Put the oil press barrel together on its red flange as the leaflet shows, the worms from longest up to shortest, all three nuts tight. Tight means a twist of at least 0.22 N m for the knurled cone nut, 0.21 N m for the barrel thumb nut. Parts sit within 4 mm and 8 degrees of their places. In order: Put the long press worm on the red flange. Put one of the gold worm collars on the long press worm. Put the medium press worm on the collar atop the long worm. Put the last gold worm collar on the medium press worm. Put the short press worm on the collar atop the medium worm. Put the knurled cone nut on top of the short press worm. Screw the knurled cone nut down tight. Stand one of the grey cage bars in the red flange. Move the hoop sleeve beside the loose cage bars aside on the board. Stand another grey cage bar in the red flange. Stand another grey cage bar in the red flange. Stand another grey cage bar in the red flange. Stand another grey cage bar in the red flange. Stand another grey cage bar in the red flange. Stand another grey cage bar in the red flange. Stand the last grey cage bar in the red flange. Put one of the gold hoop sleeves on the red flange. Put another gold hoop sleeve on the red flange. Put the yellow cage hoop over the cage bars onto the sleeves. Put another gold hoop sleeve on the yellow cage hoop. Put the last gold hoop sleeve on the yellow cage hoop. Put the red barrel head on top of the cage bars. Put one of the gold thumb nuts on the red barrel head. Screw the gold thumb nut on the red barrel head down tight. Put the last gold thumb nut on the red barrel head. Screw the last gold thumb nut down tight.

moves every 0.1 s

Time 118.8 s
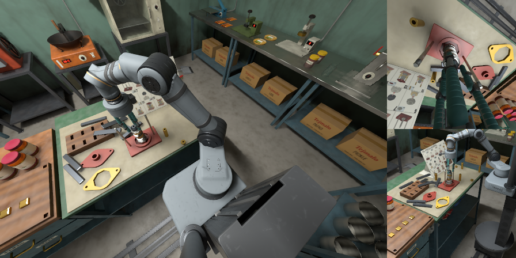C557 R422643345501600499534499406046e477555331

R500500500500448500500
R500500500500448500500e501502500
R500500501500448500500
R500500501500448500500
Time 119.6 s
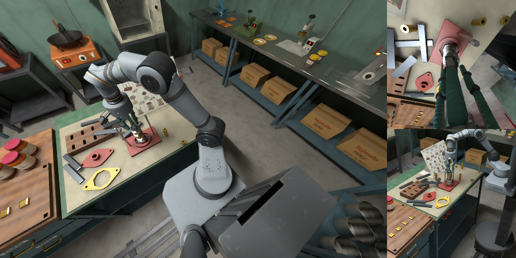C557 R422643345500600499594500534046e477554330

R500500500500448500500
R500500500500448500500
R500500500500448500500
R500500500500448500500
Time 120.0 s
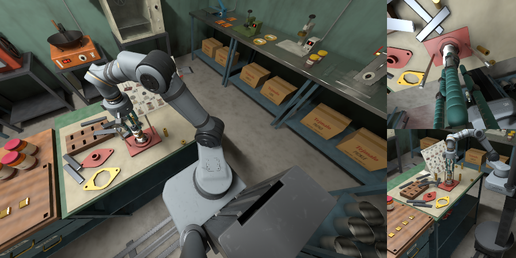C557 R422643345500600499543501590046e477553330

R500500500500448500500
R500500500500448500500e500503501
R500500500500448500500
R500500500500448500500
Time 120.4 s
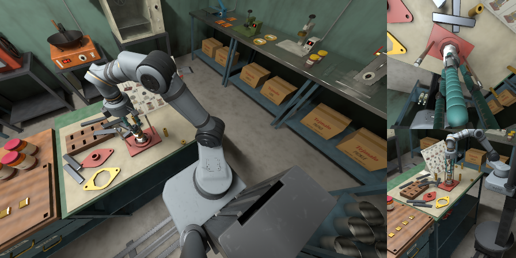C557 R422643345500600499466501594046e477553330

R500500500500448500500
R500500500500448500500
R500500500501448500500
R500500500501448500500
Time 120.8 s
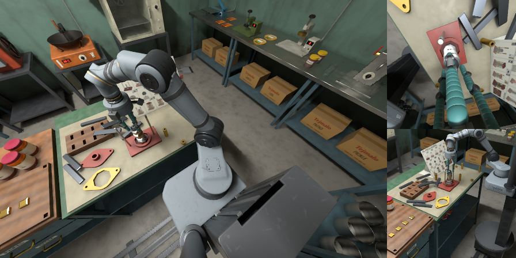C557 R422643345500600499410501543046e477553330

R500500500500448500500
R500500500500448500500
R500501500500448500500
R500500500500453500500
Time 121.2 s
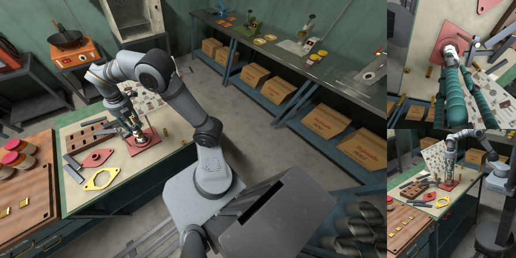C557 R422643345500600499406500466046e476552330

R500500500500461500500
R500500500501474500500
R500500500501489500500
hold
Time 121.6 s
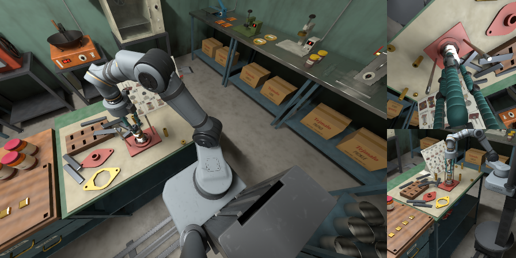C557 R422643345500600499427500432046e476552330

R500500500500500500500
R500500500500500500480
hold
hold
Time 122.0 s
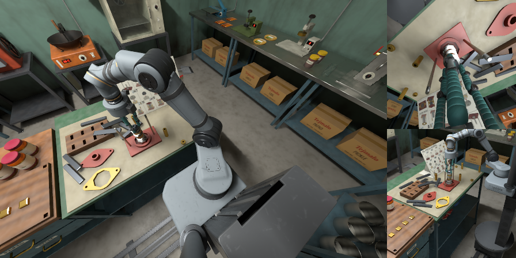C557 R422643345500600499427500432036e476552330

hold
hold
hold
hold
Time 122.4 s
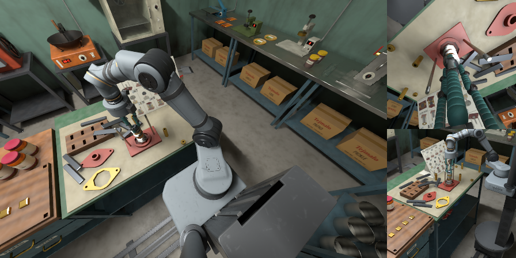C557 R422643345500600499427500432035e476552330

hold
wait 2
R500500500500513500500
R500500500500528500500e501503501
R500500500500540500500
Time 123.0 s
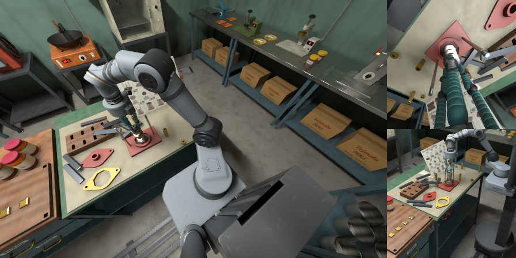C557 R422643345501600499418500442035e477552330

R501500500500547500500
R501500500499551500500
R501500500499552500500
R501500500500552500500
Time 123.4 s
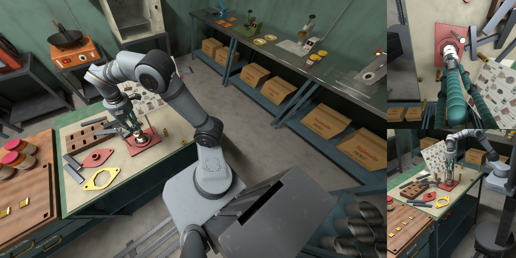C557 R422643345501600499402501519035e477553330

R501500500500553500500
R501500499499553500500e503502501
R501500499499552500500
R501500499499552500500
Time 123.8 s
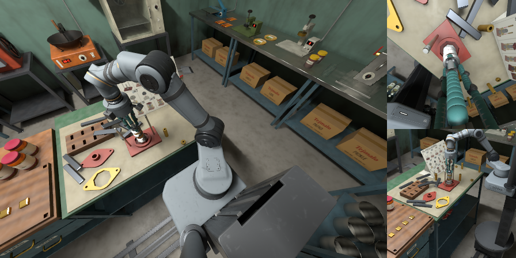C557 R422643345501600499444501583035e477553330

R501500499500553500500
R501500499500552500500
R501500499499552500500
R501500499499552500500
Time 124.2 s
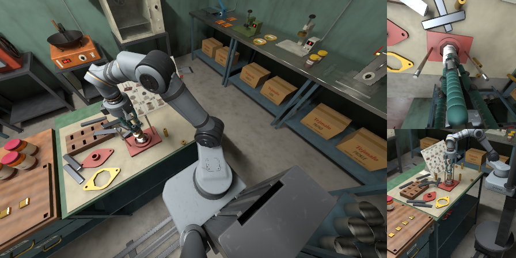C557 R422643346501600499520500598035e477553330

R500500499500552500500e502503500
R500500499500552500500
R500500499500552500500
R500500499500553500500
